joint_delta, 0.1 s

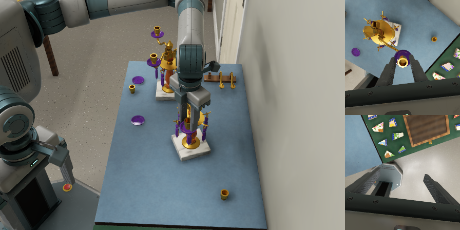R joints 110 47 -88 122 -69 97 -103, 478 -211 1179, 0 0 -100, 0 -100 0, 128. L joints 94 51 -98 113 90 -88 132, 551 285 1007, -2 5 -100, 94 -34 -3, 40. Torso joints 764. Base. Camera 893 -414 1821, -35 61 -71, 87 50 0

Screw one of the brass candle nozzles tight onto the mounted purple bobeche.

L500499500500500498440500 B500500500
